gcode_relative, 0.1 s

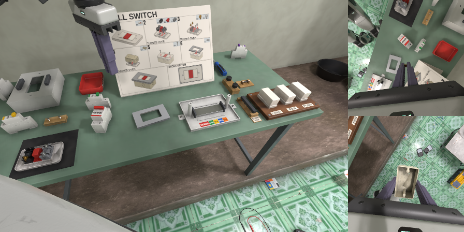R 394 -384 153, 0 0 -100, -44 -90 0, 65. L 482 353 187, 0 0 -100, 35 94 0, 9. Base. Head 21 48. Camera 144 27 457, 63 24 -74, 35 -94 0

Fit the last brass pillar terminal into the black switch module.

T1 G91 G1 X0.6 Y0.8 Z0.5 A0.0 B0.0 C0.0 S60.2
T2 G91 G1 X0.0 Y0.0 Z0.0 A0.0 B0.0 C0.0 S0.0
M100 (base) 3.7 0.4 2.5
